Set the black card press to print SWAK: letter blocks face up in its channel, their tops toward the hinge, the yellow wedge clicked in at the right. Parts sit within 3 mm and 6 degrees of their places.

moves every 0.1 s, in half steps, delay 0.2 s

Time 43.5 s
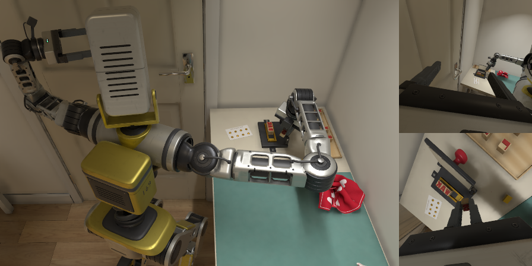C546 R577722463495597525579519442017e574671377 L408633480593507537536512407110e344696482

R479516523473570513500
R483514520476564510500
R489512515481554507500e497482545
R492510512486542504500
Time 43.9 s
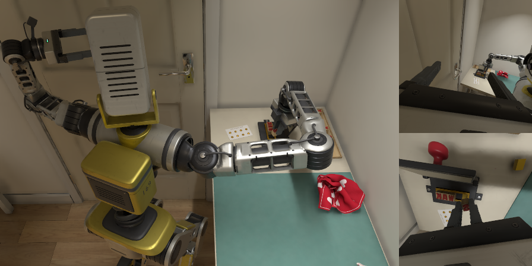C546 R570727468490599507530510405017e575666391 L408633480593507537536512407110e344697482

R495506509491528502500
R496506505493516502500
R499506502
R500504500500502500500
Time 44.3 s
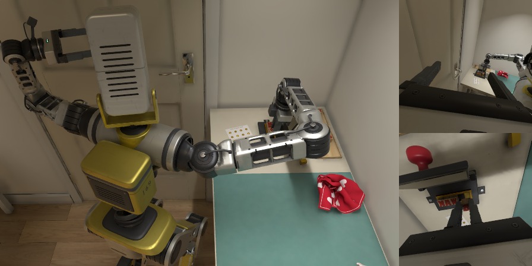C546 R569729471489599501504501400017e575663399 L408633480593507537536512407110e344697482

R500502500
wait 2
R501502498
R502506494
R501514496499500502500
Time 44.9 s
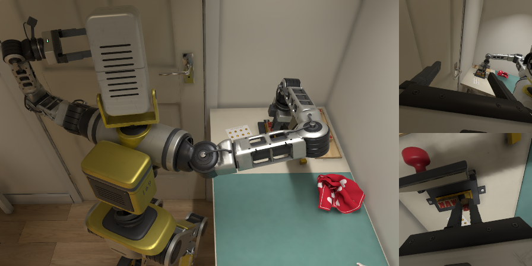C546 R569729471488599500500500400017e575663400 L408633480593507537536512407110e344697482

R501520498
R502522501
R500522500
R500518500
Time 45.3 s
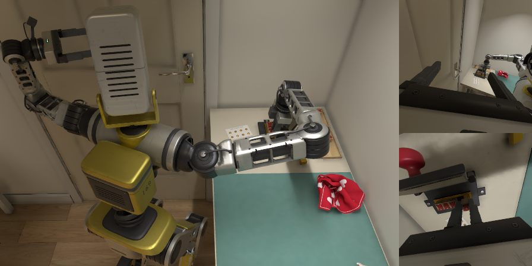C546 R569731470487599500501500400017e575664400 L408633480593507537536512407110e344697482

R500512500
R498512499
R498506499
R498502499
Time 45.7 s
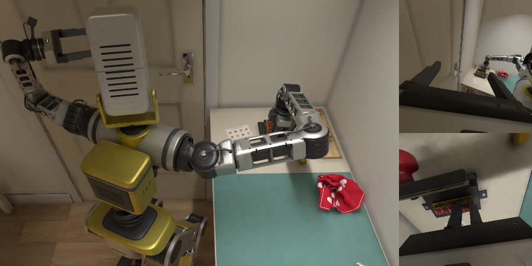C546 R569736470487599500501500400017e575666400 L408633480593507537536512407110e344697482

hold
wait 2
R498500499500500500510
R498500499500500500506
hold
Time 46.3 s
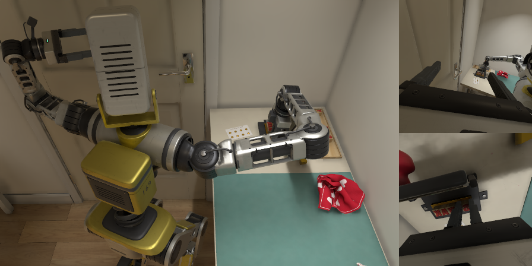C546 R569736470488599500501500400017e575666400 L408633480593507537536512407110e344697482

hold
R500494500
R500486500
R501478498
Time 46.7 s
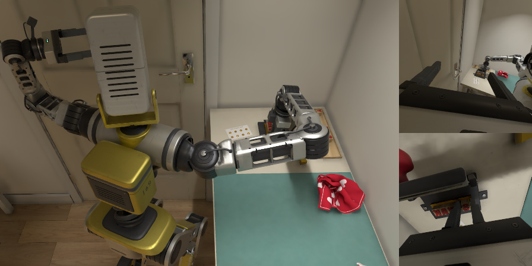C546 R569736470488599500501500400023e575666400 L408633480593507537536512407110e344697482

R499478496
R500482487
R501488477
R502496467
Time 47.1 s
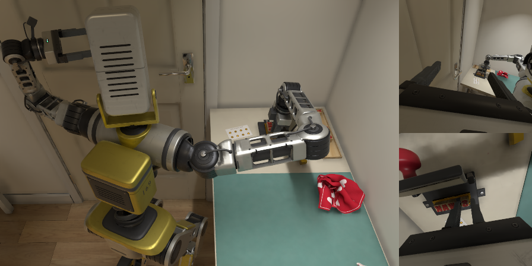C546 R569733470488599500501500400023e575665399 L408633480593507537536512407110e344697482

R500502465
R499510468
R499518481
R500522494
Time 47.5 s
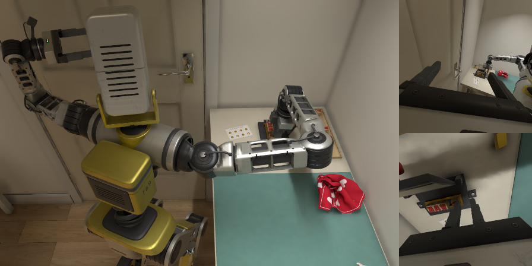C546 R569732463488599500501500400023e576666392 L408633480593507537536512407110e344697482

R499520502
R501514511
R501506519
R499502523
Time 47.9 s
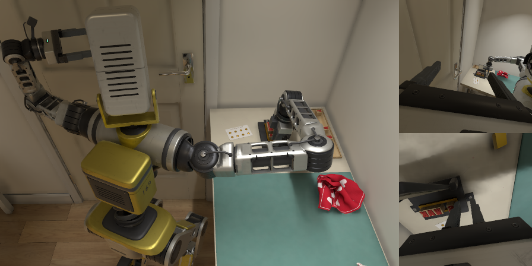C546 R569736462488599500501500400023e576668391 L408633480593507537536512407110e344697482

R500500521
R500500515
hold
hold
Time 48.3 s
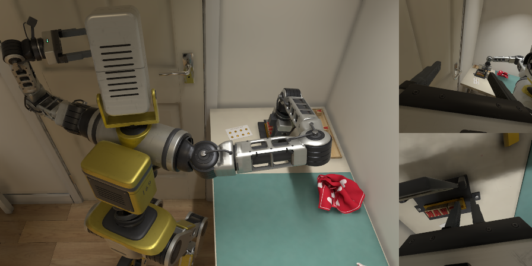C546 R569736466488599500501500400023e576667395 L408633480593507537536512407110e344697482

hold
R500498494
R501494490
R500488492
R501480498500498500500
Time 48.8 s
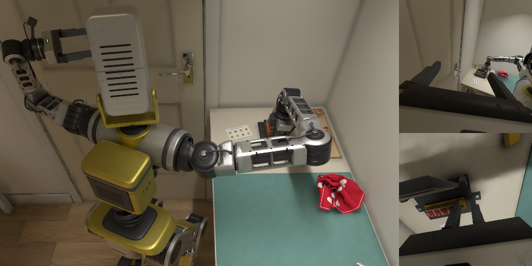C546 R569736466488599500501500400023e576667395 L408633480593507537536512407110e344697482

R502466501504492499500
R506456500509484497511
R514452496516470494500
R519452493522456490500
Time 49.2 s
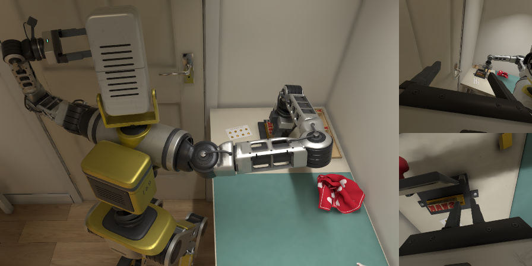C546 R569730465488599502505502400024e576667393 L408633480593507537536512407110e344697482

R528458492527444485500
R533468487529434481500
R537486480527430481500
R541504475521428479500
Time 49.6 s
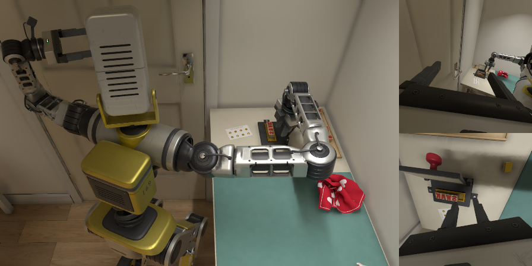C546 R574721463494599516539517410034e575668384 L408633480593507537536512407110e344697482

R543522469515428477500
R543532463509426478500
R541538454504426478500
R538540449500426479500
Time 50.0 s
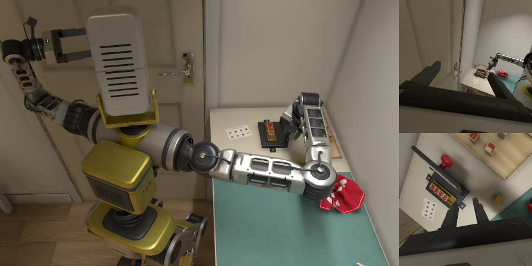C546 R583723458497596527581518445034e573674373 L408633480593507537536512407110e344697482

R534536450495430482500
R528528454494438486500
R520520462493450489500
R513514471494462492500
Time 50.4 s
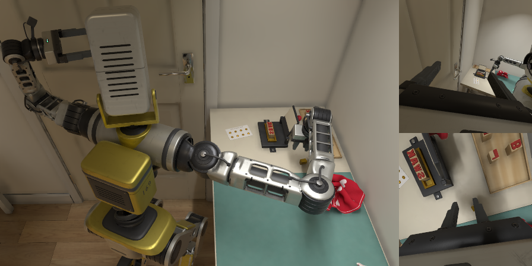C546 R591730447497597525600505494034e571678365 L408633480593507537536512407110e344697482

R508510480495474494500
R504508487497484497500
R502506494
R501504498
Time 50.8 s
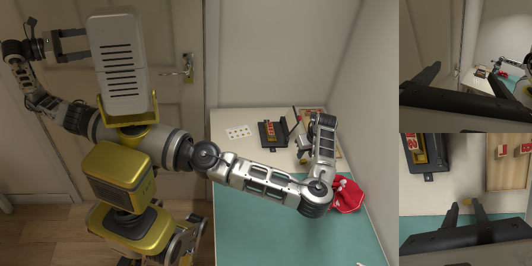C546 R593733442496598521598500519034e570679363 L408633480593507537536512407110e344697482

hold
hold
hold
R502508501500502500500
R504516501500504500500
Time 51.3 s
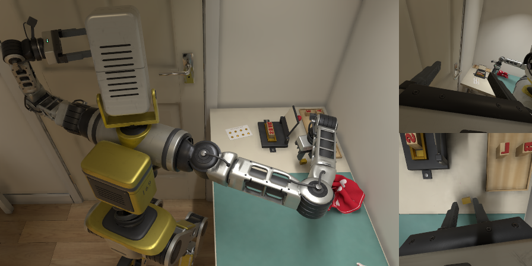C546 R593734441496598520598500520034e570679363 L408633480593507537536512407110e344697482

R502522501
R502522501
R501518498
R500512500
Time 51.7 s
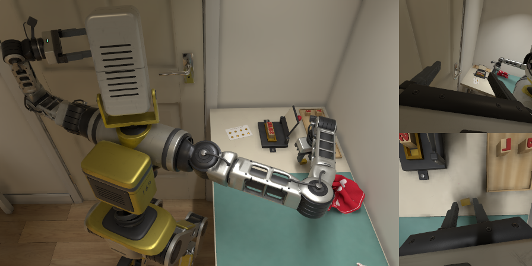C546 R594738441496598520598500519034e570679363 L408633480593507537536512407110e344697482

hold
hold
R500500500500500500466
hold
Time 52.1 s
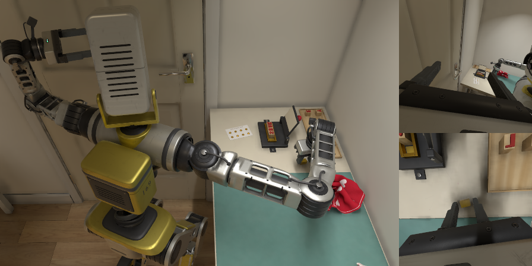C546 R594740441496598520598500519034e570679363 L408633480593507537536512407110e344697482

hold
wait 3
R500490500
R500480500
R500466500e497506497
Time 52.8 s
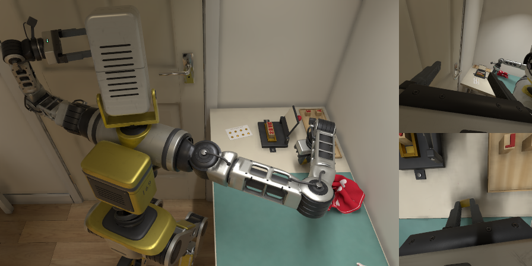C546 R594740441496598520598500519021e570679363 L408633480593507537536512407110e344697482

R499456502502500501500e497506497
R490454512504502501500e498502499
R478458525508504500500
R462464543516508501500
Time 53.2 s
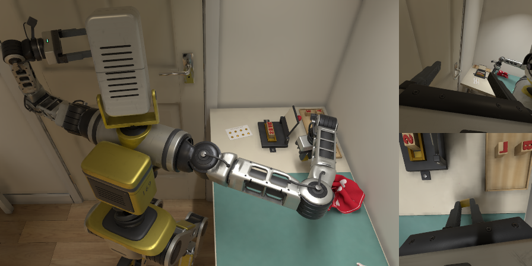C546 R594734441496598520598500519021e570680363 L408633480593507537536512407110e344697482

R447468559522510503500
R435478570520512504500
R431490575513514504500
R435506570499514502500
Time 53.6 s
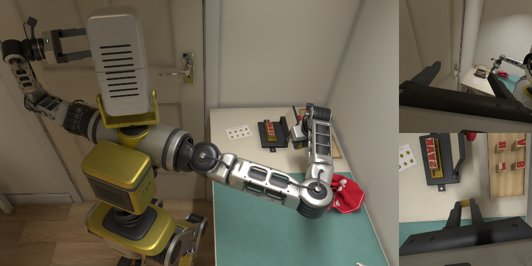C546 R586725450497595531599499513021e570680363 L408633480593507537536512407110e344697482

R443516558485512502500
R458520544479508500500e517458580
R472518531482504499500
R484512518488502498500
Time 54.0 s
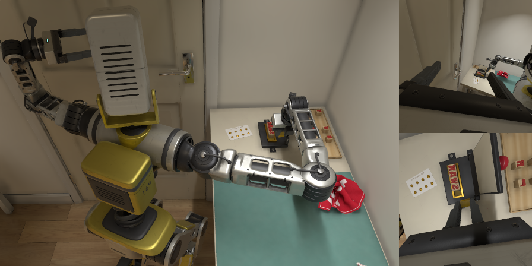C546 R574725463498594534600500505021e574674375 L408633480593507537536512407110e344697482

R491512510492502500500
R496508505
R498504501
hold
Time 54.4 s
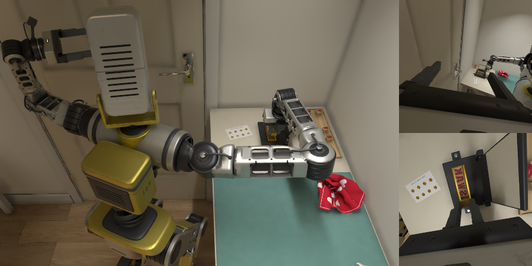C546 R568729469500598521600500501021e576669385 L408633480593507537536512407110e344697482

hold
hold
R500512500498500499500
R500524500
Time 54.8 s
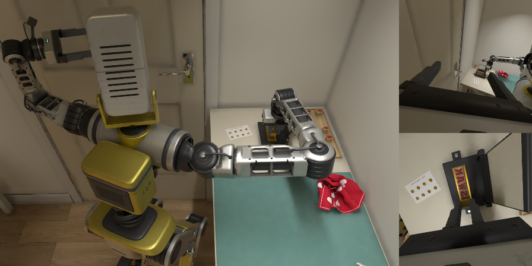C546 R568729469500598521600500501021e576669386 L408633480593507537536512407110e344697482

R499528502
R500524500500498500500
R500520500
R500520500
